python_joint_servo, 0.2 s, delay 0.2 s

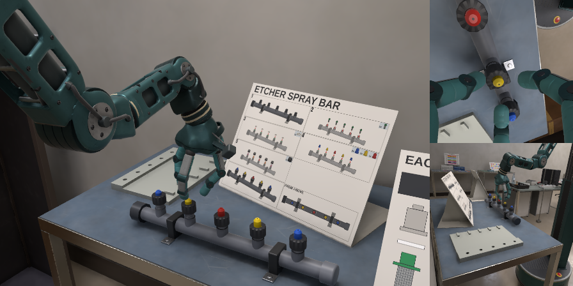R joints -34 25 72 -21 -82 -126, 457 240 133, -23 8 -97, -91 33 25, 41, tips 0 -29 153, 26 15 152, -25 14 152. Torso joints 834. Base. Camera 120 -509 556, 44 82 -37, 87 -49 -6
arm.servo_j([-0.591, 0.444, 1.256, -0.367, -1.439, -2.202])
arm.gripper.move(0.041)
arm.move_thumb(0.000, -0.029, 0.153)
arm.move_index(0.026, 0.015, 0.152)
arm.move_middle(-0.025, 0.014, 0.152)
torso.move(0.834)
base.move(0.000, 0.000, 0.000)

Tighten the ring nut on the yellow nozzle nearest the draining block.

arm.servo_j([-0.596, 0.425, 1.225, -0.118, -1.212, -2.883])
arm.gripper.move(0.042)
base.move(0.000, 0.000, -0.001)
